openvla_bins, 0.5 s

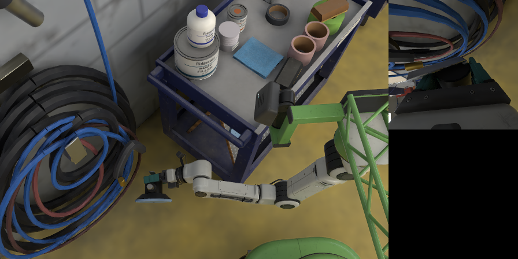R -174 210 1550, -91 21 36, 41 21 89, 72. Camera 1915, 2 -47 -88

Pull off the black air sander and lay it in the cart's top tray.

129 109 93 127 128 128 169
